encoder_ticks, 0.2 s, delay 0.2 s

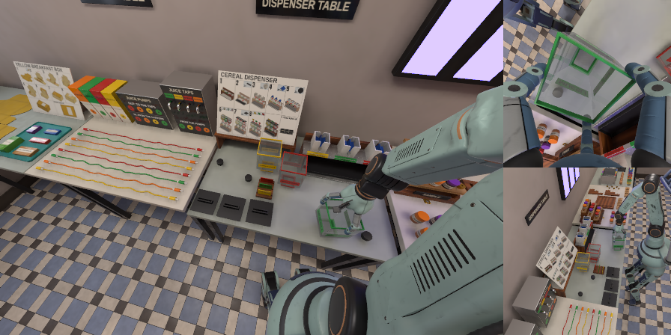R joints 28 6 141 8 26 -28, 246 -139 136, -1 0 -100, 99 -13 -1, 123, tips 0 -70 147, 61 34 147, -60 34 147. Torso joints 280. Base. Camera 45 204 721, 58 -4 -81, -7 -100 0
2366,2119,3655,2138,2348,1734,123,0,-70,147,61,34,147,-60,34,147,280,0,0,2048

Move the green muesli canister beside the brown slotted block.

2173,2118,3578,2079,2415,2039,108,0,-61,149,46,27,149,-45,26,149,280,0,0,2048
